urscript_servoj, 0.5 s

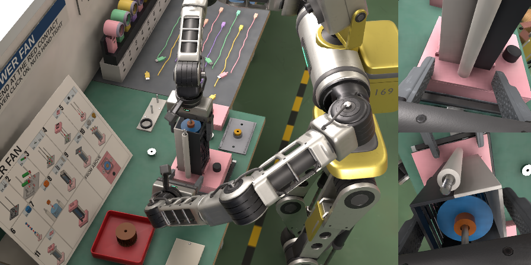R joints 97 13 -103 96 -84 78 14, 402 7 184, 0 0 -100, 92 -38 0, 90. L joints 73 29 -119 62 -8 65 -124, 426 64 60, -34 -84 -42, -93 38 0, 73. Torso joints 462. Base. Camera 413 1163 1459, -2 -67 -74, -100 7 -4
servoj([1.6999, 0.2281, -1.7947, 1.6821, -1.4664, 1.3626, 0.2503]) # right
rq_move(46) # right
servoj([1.2759, 0.5091, -2.0715, 1.0811, -0.1476, 1.1346, -2.1624]) # left
rq_move(87) # left
set_torso([0.462])
set_base([0.000, 0.000, 0.0000])

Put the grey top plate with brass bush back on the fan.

servoj([1.7398, 0.2347, -1.7586, 1.6840, -1.4233, 1.4046, 0.2425]) # right
servoj([1.2759, 0.5093, -2.0743, 1.0833, -0.1519, 1.1282, -2.1632]) # left
